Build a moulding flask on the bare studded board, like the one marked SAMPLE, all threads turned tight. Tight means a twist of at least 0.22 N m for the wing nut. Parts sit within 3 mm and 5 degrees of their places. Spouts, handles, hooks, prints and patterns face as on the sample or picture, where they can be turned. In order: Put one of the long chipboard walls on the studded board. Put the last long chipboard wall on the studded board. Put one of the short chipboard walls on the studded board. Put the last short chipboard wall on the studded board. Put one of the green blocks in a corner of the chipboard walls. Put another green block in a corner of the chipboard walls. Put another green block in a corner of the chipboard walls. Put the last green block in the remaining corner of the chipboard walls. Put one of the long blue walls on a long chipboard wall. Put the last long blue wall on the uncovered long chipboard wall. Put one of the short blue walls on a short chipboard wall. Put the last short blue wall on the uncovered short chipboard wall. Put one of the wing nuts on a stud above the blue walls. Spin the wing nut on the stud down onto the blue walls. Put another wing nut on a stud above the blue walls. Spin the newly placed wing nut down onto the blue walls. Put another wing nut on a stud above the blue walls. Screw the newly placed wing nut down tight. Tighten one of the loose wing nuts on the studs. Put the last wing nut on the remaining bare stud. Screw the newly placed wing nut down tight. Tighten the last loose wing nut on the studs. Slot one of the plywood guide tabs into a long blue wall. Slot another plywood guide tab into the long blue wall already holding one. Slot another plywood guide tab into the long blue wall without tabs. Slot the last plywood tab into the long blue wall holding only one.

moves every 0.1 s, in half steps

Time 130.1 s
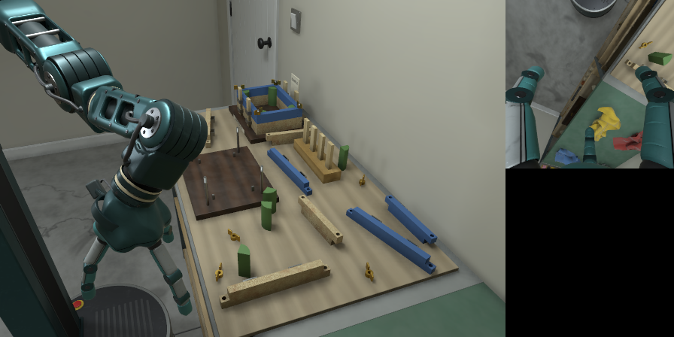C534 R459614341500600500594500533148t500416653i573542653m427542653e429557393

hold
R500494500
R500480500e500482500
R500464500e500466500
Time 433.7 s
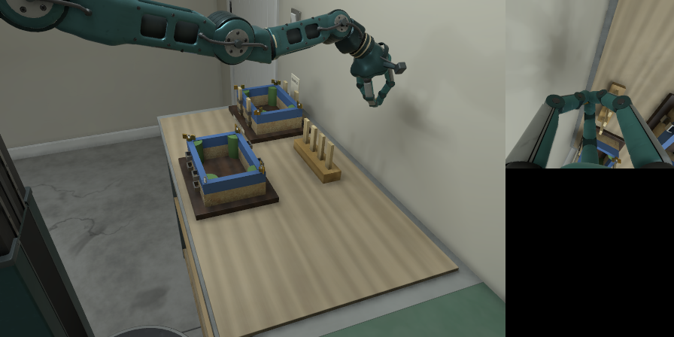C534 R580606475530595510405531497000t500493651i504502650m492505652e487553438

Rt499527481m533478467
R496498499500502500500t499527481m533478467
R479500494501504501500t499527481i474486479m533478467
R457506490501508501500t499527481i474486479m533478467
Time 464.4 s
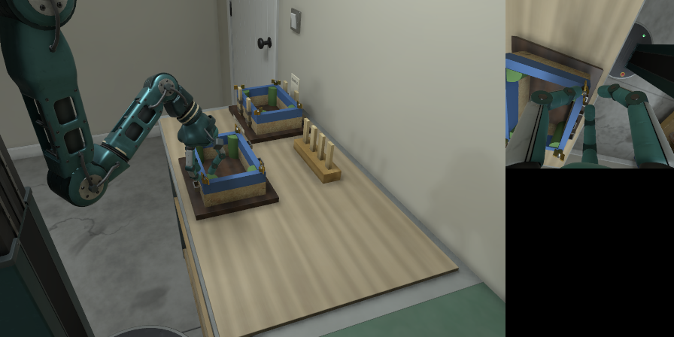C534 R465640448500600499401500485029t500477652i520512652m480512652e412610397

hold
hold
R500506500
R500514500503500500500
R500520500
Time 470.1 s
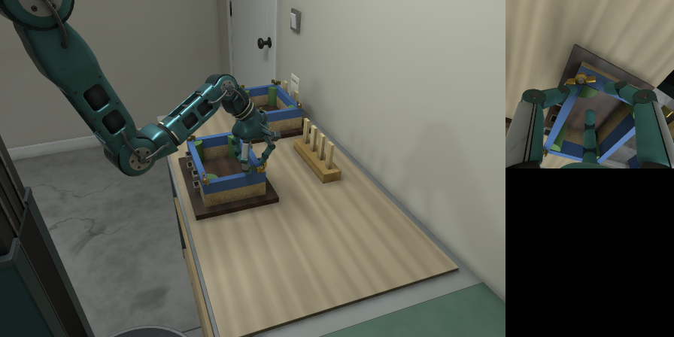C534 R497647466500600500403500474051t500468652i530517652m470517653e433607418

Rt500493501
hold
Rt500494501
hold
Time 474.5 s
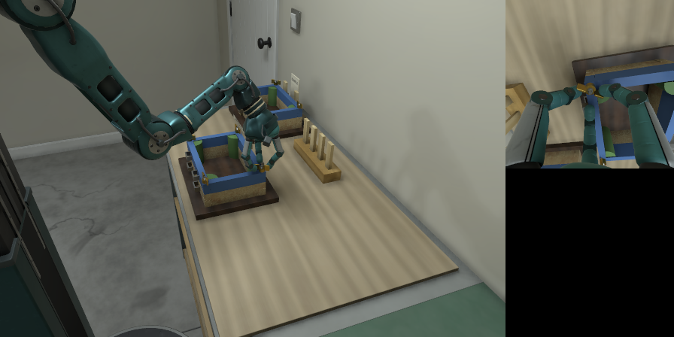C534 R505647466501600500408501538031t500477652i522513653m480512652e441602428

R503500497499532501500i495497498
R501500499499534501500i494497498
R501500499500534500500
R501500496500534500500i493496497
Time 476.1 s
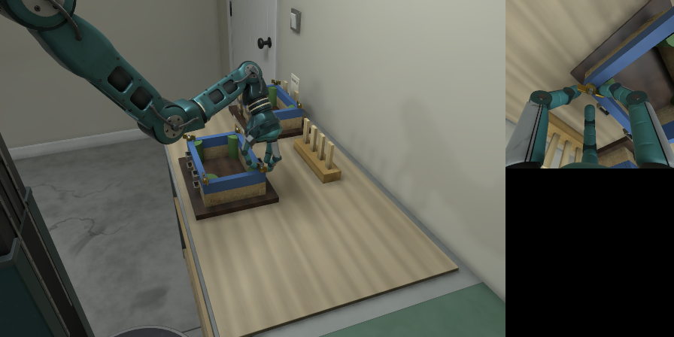C534 R506647466500600499441501581032t500476653i523513653m480512652e449596435

R500500497500530500500i486492494
R499498499500530500500
R499498499500526500500i485491494
R496500499500518500500i484491493
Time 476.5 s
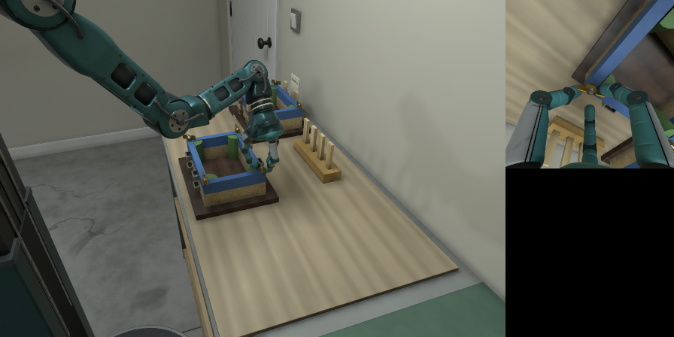C534 R507647465500600499457501590033t500477652i523514653m480512652e452594436

Ri483490493
hold
Ri482490492
Rt500495501i485491493m497502501
R494498500501496501500t500492501i487492493m495503501
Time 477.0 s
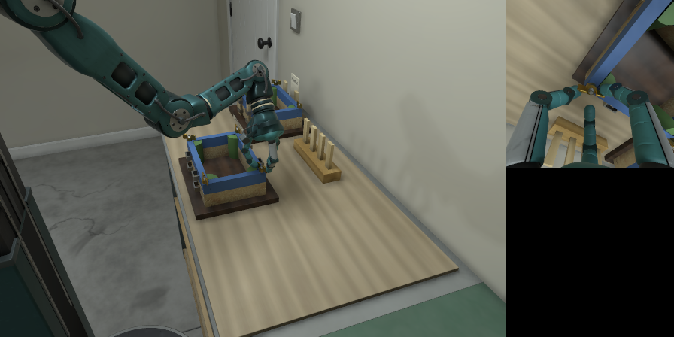C534 R507647465500600499458501591034t500476652i523513653m478513653e452594437

R494498500501488501500t500491500m496502500
R494498500501480499500t500491501i488493493
R497496500501474499500t500492501i490494494
R499492499500476500500t500493501i492495495
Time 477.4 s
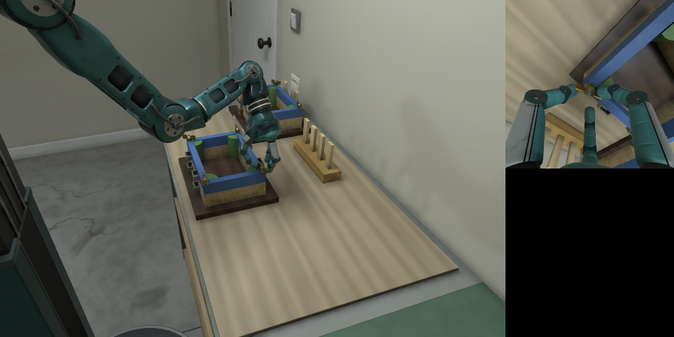C534 R506647466500600500443500582036t500470652i519511650m475514652e449596435

R500486500500484500500t500499501i497498499m502499500
R501474501500492500500i503502502m503498500
R503464503501494499500t500512496i493496497m513492494
R506468508501488499500t500523490i478487488m526485485
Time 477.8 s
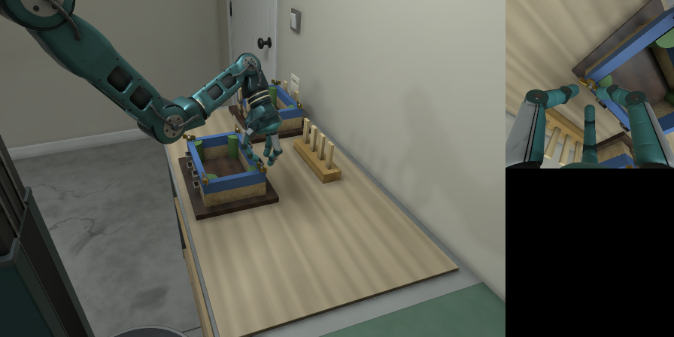C534 R506641466501600500437500578023t500475651i515508649m484509649e449596434

R511474515501480499500t500528486i470483479m531482478
R522470529503472497500t500495504i511507506m490506506
R533462541504468496500
R542458549505464494500
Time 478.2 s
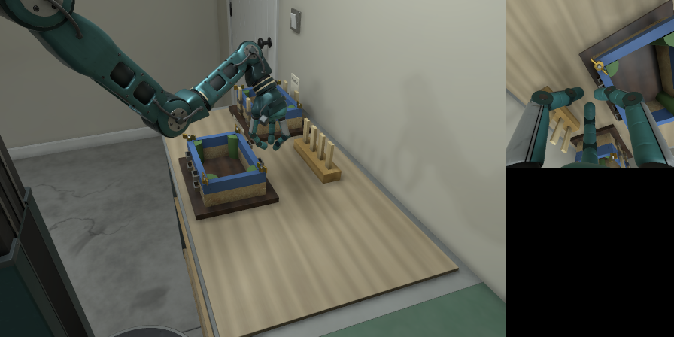C534 R512633473503600502422501562024t500478652i517510651m483510651e451594437

R536466544504470496500
R518482522
hold
R499500499501500499500
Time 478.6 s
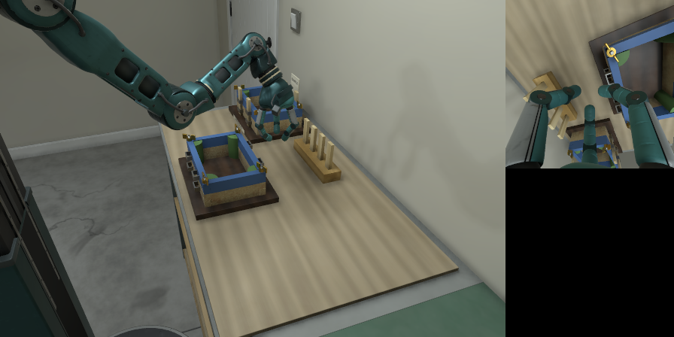C534 R516630478504600504416501554032t500475653i521512652m479512652e454591440

hold
hold
R506492505501492499500
R512484514501484499500
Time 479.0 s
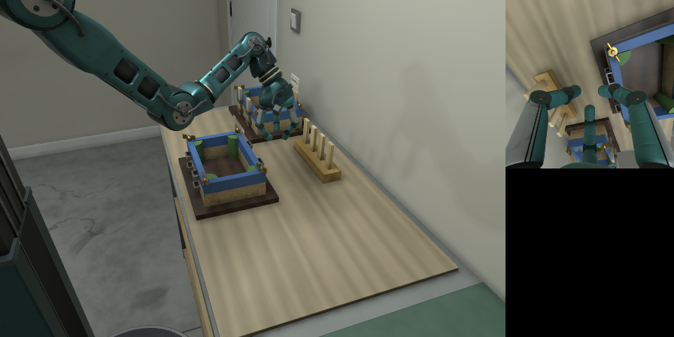C534 R516629478505600505414502551032t500475653i521512652m479512652e453591440

R522472529501476496500
R533464541503470494500
R540460551503466494500
R546456556504466493500
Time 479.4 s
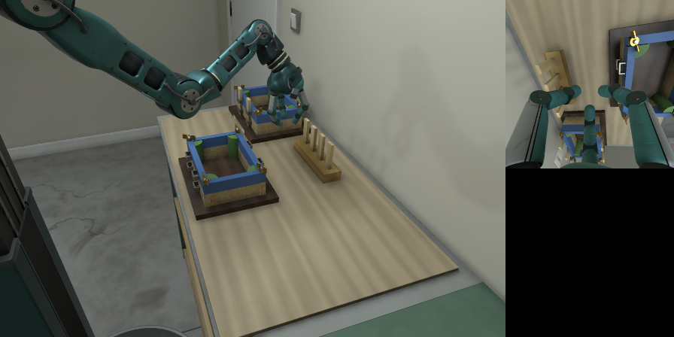C534 R524621488507599508405505530032t500475653i521512652m479512652e458586444

R551456560502466491500
R552456562502466491500
R551456563502466491500
R552458562502464491500
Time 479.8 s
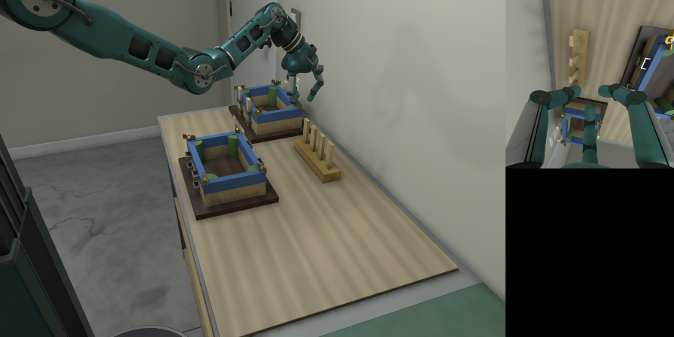C534 R536611502511599511401510504032t500475653i521512652m479512652e465574451

R551460560504464490500
R546464556504466490500
R539472549502470491500
R531480540501472493500
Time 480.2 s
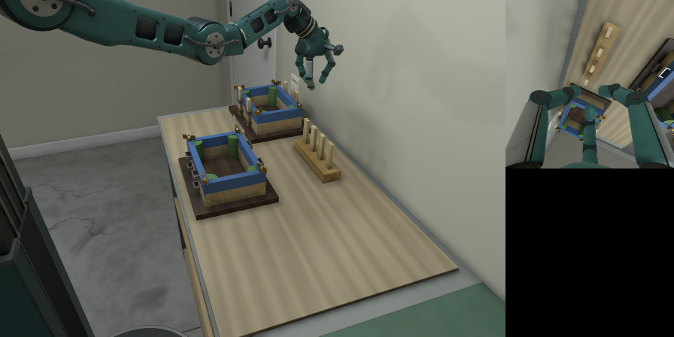C534 R545604513513598515404516479032t500475653i521512652m479512652e472559456

R521490525501478493500
R512498511503486494500
hold
R500500500501498499500
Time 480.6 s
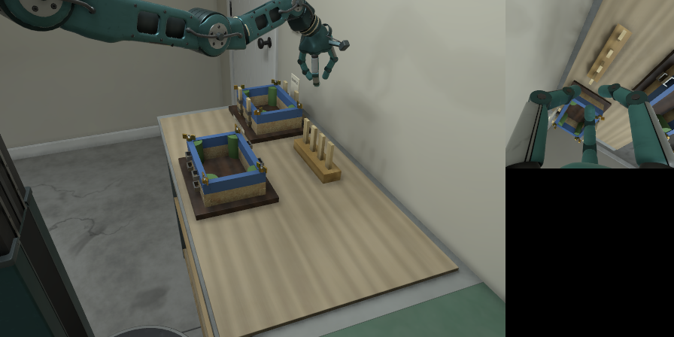C534 R548604516515597517406519471032t500475653i521512652m479512652e474555456

hold
hold
hold
hold
R500504500
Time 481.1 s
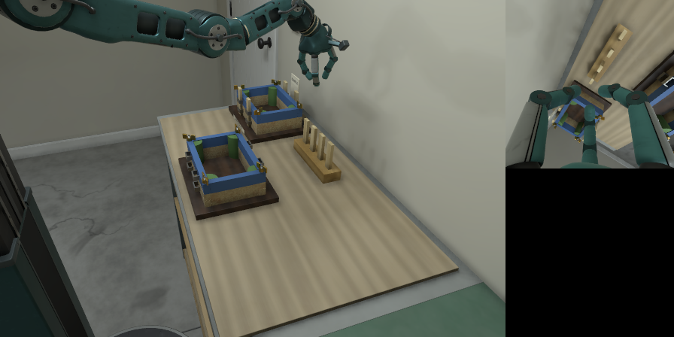C534 R548604516515597517407520470032t500475653i521512652m479512652e474556456

R500512500e501508501
R500524500e501524501
R500538500e500536500
R500548500e500538500
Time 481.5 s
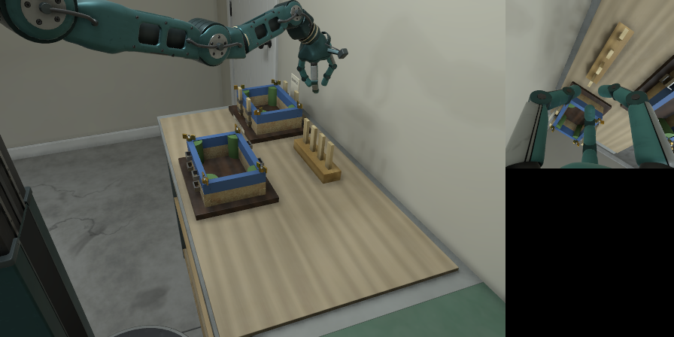C534 R548610516515597517407520470032t500475653i521512652m479512652e474560456

R500542500e500534500
R501534499e501532501
R501534499e501534501
R499534499e500536500
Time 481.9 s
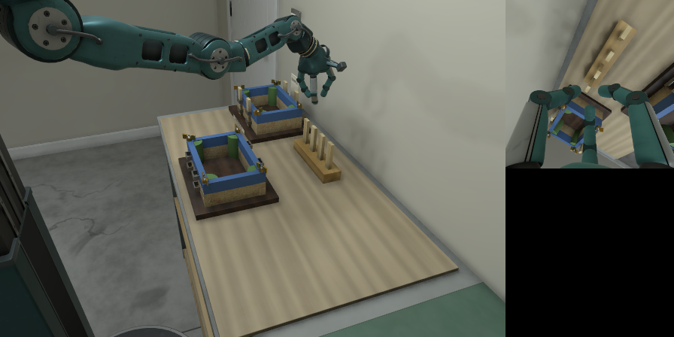C534 R548619516515597517407520470032t500475653i521512652m479512652e474568456

R500530500e499532501
R500530500e500530503
R500532500e501532501
R500532500e501534501
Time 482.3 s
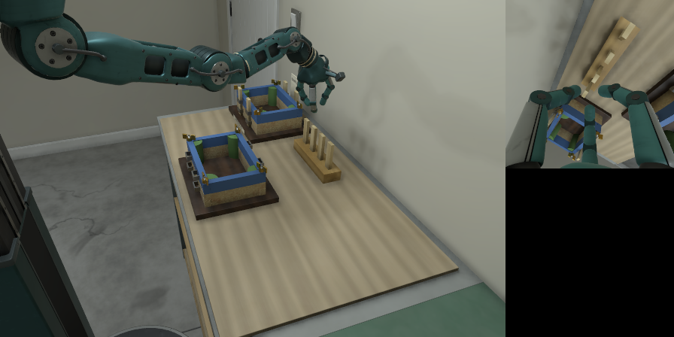C534 R548626516515597517407520470032t500475653i521512652m479512652e474575456

R500534500e501536501
R500534500e500536500
R500534500e500536500
R500536500e500536500
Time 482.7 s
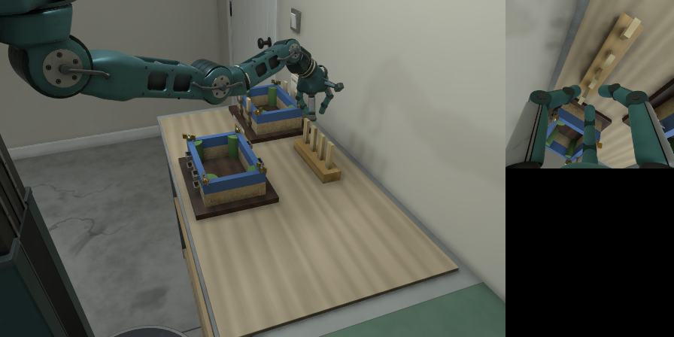C534 R548634516515597517407520470032t500475653i521512652m479512652e474583456

R500536500e500536500
R500532500e500536500
R500520500e501532501
hold
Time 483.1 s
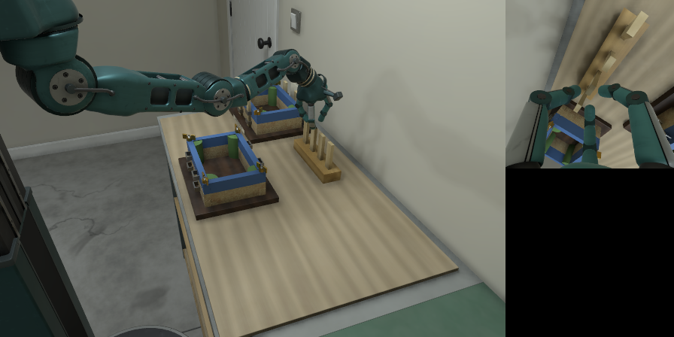C534 R548640516515597517407520470032t500475653i521512652m479512652e474591456

hold
hold
hold
hold
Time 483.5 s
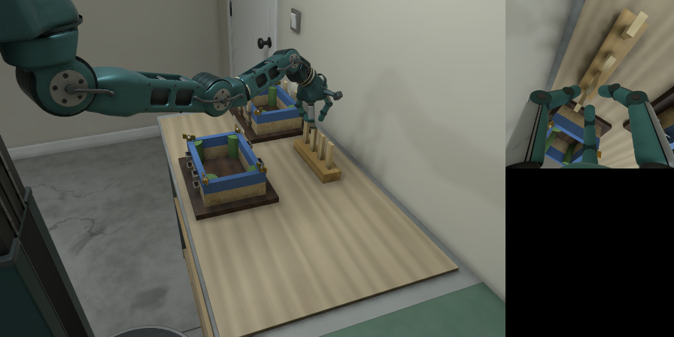C534 R548639516515597517407520470032t500475653i521512652m479512652e474591456

R499508499497500500500
R499514499
R500520500
R501524499
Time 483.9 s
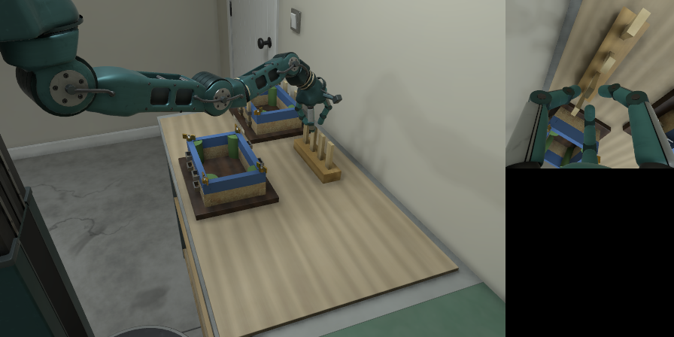C534 R547643516515598516407519470032t500475653i521512652m479512652e474591456

R501526499
R499526499
R500520500
R500514500
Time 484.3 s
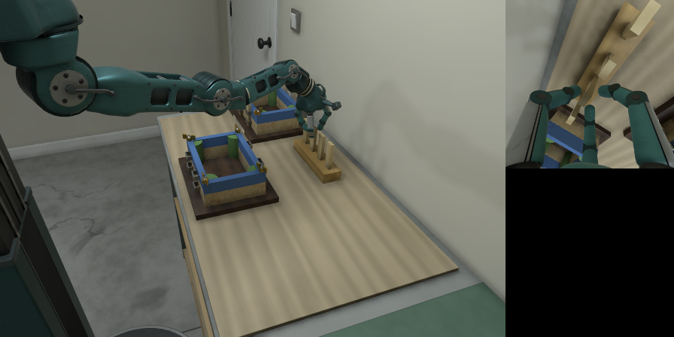C534 R548648516515598516407519470032t500475653i521512652m479512652e474590456

hold
hold
Rt500503500i498499500m502499500
Rt500509500i493496500m507496500
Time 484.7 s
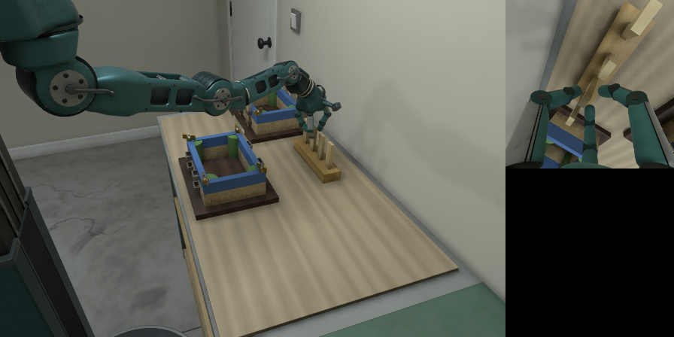C534 R548648516515598516407519470029t500477653i520512652m480512653e474590456

Rt500512500i490494500m510494500
Rt500504500i497498500m503498500
Rt500504498i494497497m506496497
Rt500508496i491495495m509495495
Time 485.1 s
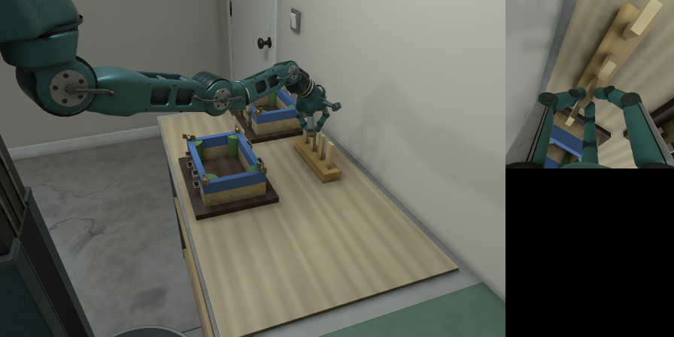C534 R547648516515598516407519470014t500484652i514508652m487507652e474590456

Rt500510495i489493494m511493494
Rm508495496
Rt500511495
hold
Rt500510495i492494496m506496497
Ri492494496m506496497
R500492500i493494496m506496497e500494500
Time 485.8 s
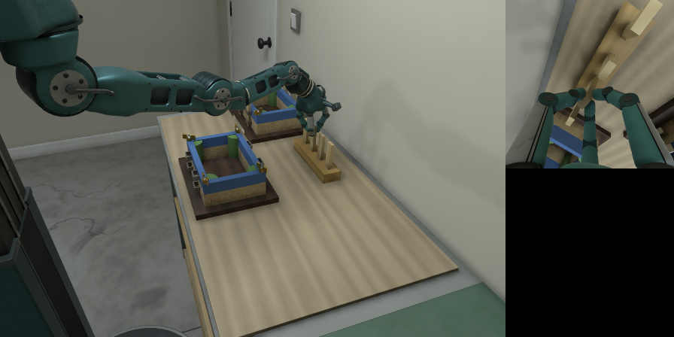C534 R547648516515598516407519470010t500484652i512507651m490506651e474590456

R500480500t500511495i493494496m505495497e500482500
R500468500i493494496m505495497e500468500
R500456500i493493496m505495497e500462500
R500446500i493493496m505495497e499464499
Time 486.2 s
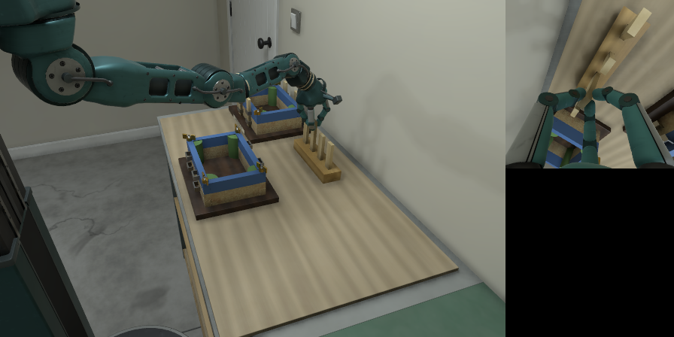C534 R548641516515598516407519470010t500484652i512507651m490506651e474584456

R499456499i493493495m504495497e499466499
R499462499i493492495m504495497e499462499
R500458500i493492495m504495497e500458500
R500460500i494492495m504495497e500458500
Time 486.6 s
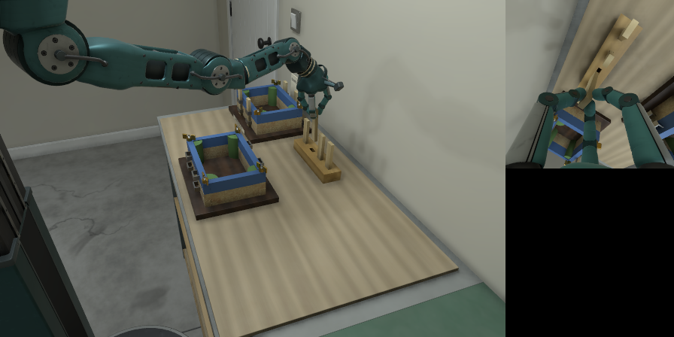C534 R548631516515598516407519470010t500484652i512507651m490506651e474576456

R500458500i494492495m503495497e500458500
R500460500i494492495m503495497e500460500
R500462500i494492496m503495498e500462500
R500464500i494492496m503495498e500462500
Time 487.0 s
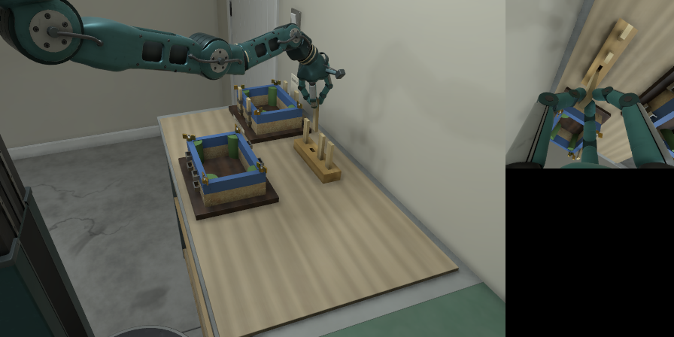C534 R547622516515598516407519470010t500484652i512507651m490506650e474567456

R500464500t500511494i494491496m502495498e500462500
R500462500t500512494i494491495m502495498e500462500
R500464500i494491495m502494498e500462500
R500470500t500511495i494491495m502494498e500462500
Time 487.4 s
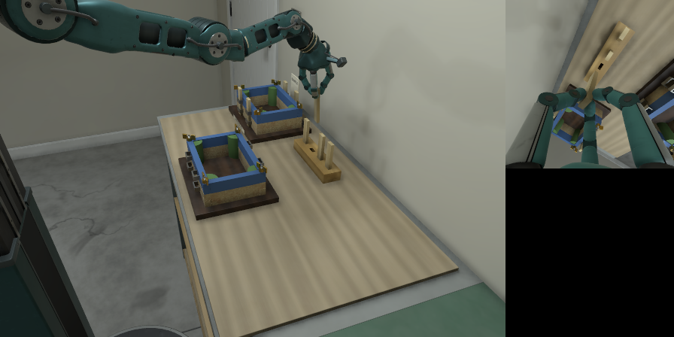C534 R548614516515598516407519470010t500485652i512507651m490506651e474558456

R500484500i495491495m502494498e500470500
Ri495491495m501494498e500484500
Ri495491495m501494498
R500498500i495491496m501494498
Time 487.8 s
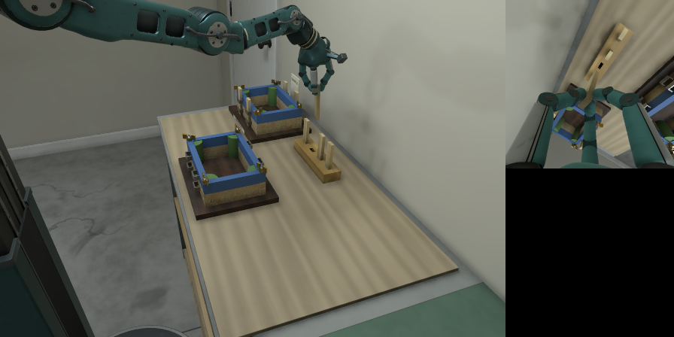C534 R547613516515598516407519470010t500485652i512507651m490506651e474554456

Ri495491496m501494498
Ri495491496m501494498
R491498495t500512494i495491496m501494499
R474496484i495491496m500494499
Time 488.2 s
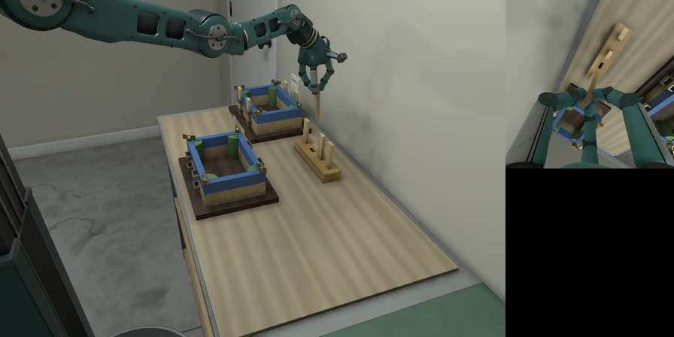C534 R547612515515598516407519470010t500485652i512507651m490506651e473557456

R456498473499498501500i495491496m501494499
R439498463500496503500i495491496m501494498
R428500458i495491496m501494498
R419504452i495491496m501494498
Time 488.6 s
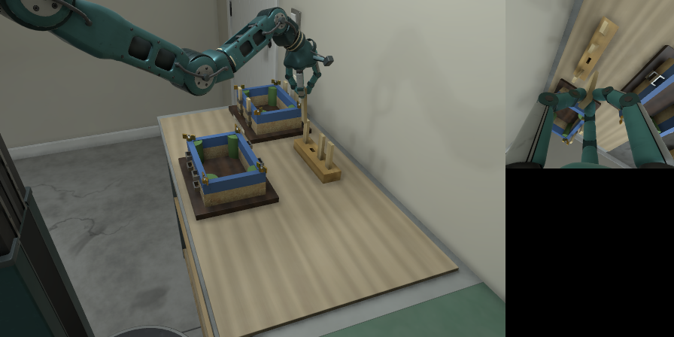C534 R534612508514598517407519469010t500485652i512507651m490506651e464577449

R413504450500498503500i495491496m501494498
R412506448i495491496m501494498
R412508451500496503500i495491496m500494498
R412508451i495491496m500494499
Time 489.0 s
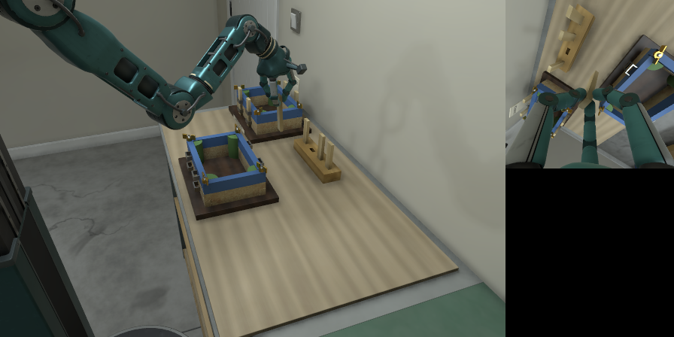C534 R515613497513598518407518467010t500485652i512507651m490506651e451592439

R413508450497498503500i495491496m500494499
R412508448499498504500i495491496m501494499
R413508450i495491496m501494499
R413510450500498503500i495491496m501494498
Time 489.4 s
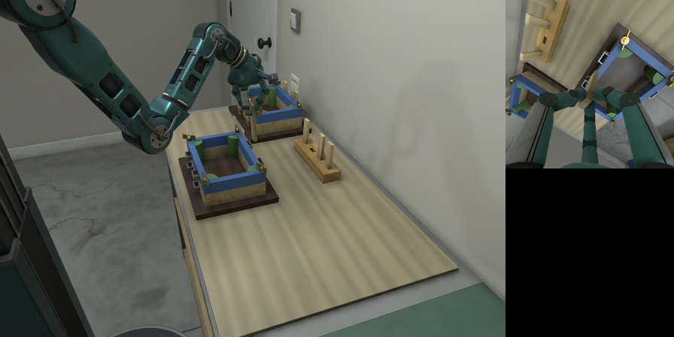C534 R495615486511598518408517466010t500485652i512507651m490506651e439602430

R413510450i495491496m501494498
R413510450499498501500i495491496m500494498
R413512450497498503500i495491496m500494498
R413512450499498504500i495491496m500494499
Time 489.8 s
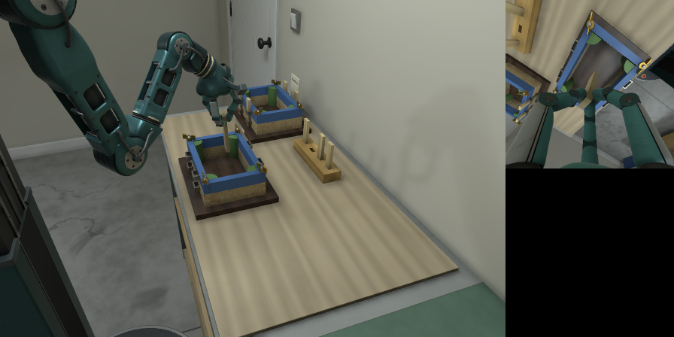C534 R478617476511598518408517465010t500485652i512507651m490506651e426608418

R416512452500498503500i495491496m501494499
R425514455500496503500i495491496m501494499
R439516463i495491496m501494498
R461520478i495491496m501494498
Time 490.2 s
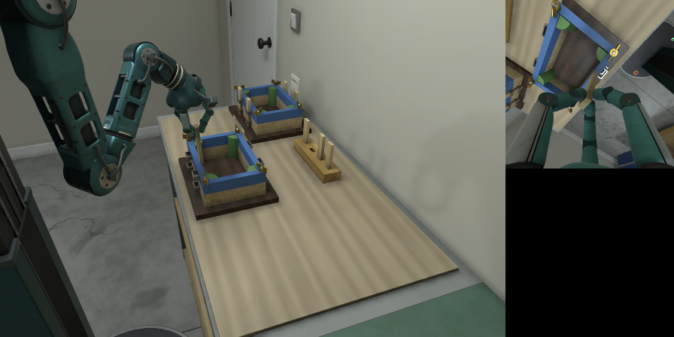C534 R461620466509598518408515463010t500485652i512507651m490506651e416610404

R480522489i495491496m500494498
R494514497500498503500i495491496m500494498
Ri495491496m500494499
Ri495491496m501494499
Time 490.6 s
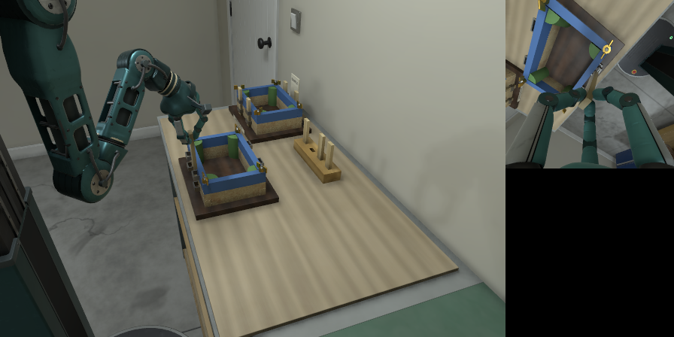C534 R457623464507598518409514462010t500485652i512507651m490506651e414610400

Ri495491496m501494499
R499500499i495491496m501494498
R497506500497500500500i495491496m501494498
R499510501494500500500i495491496m500494498
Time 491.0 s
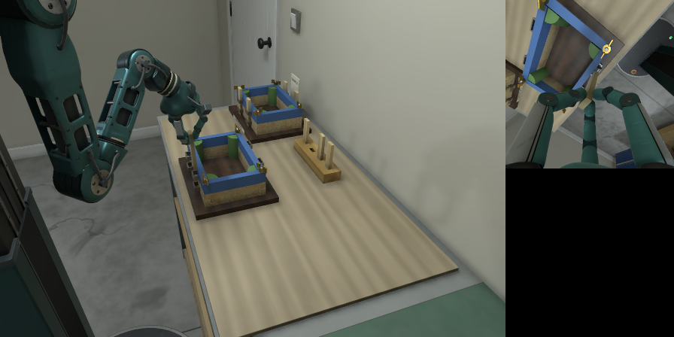C534 R456624464507598518409514462010t500485652i512507651m490506651e414610400

R500512503i495491496m500494499
R501516501i495491496m500494499
R500518500i495491496m501494499
R499520499i495491496m501494498
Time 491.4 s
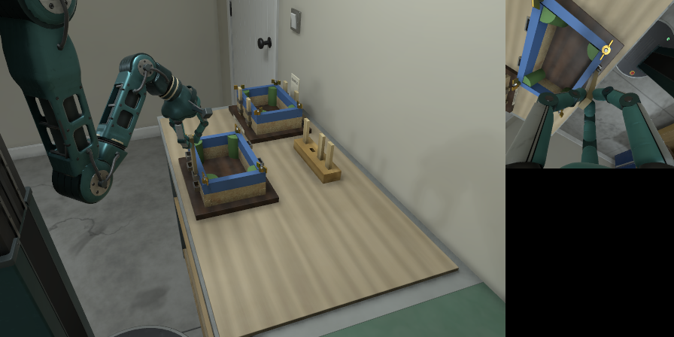C534 R456627464507599516409513461010t500485652i512507651m490506651e414610399

R499524499i495491496m501494498
R500526500i495491496m501494498
R500526500i495491496m500494499
R500524500i495491496m500494499
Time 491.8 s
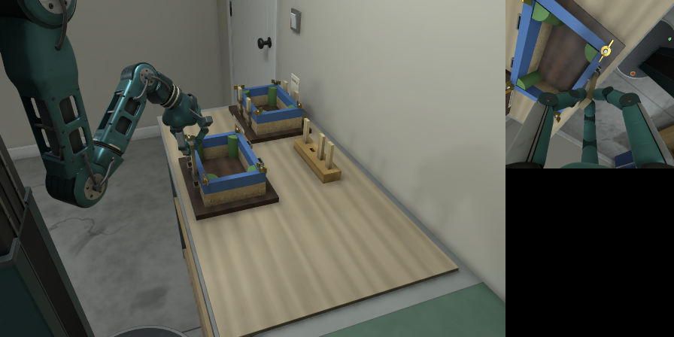C534 R456632464507598516409513461010t500485652i512507651m490506651e412610395

R500520500i495491496m500494498
R500514500i495491496m501494498
Ri495491496m501494498
Ri495491496m501494499
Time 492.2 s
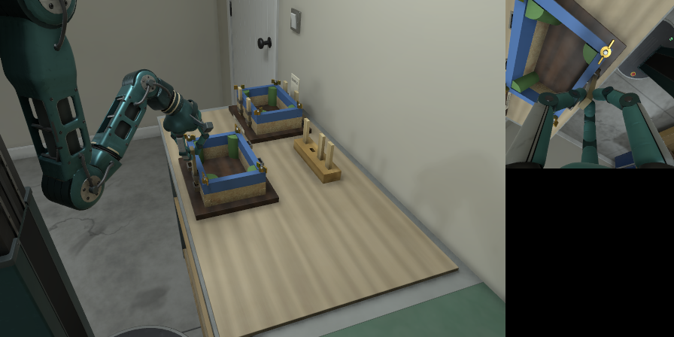C534 R456636464507598516409513461010t500485652i512507651m490506651e411610394

Ri495491496m500494499
Ri495491496m501494499
R501500499i495491496m501494498
R501504499501500501500i495491496m501494498
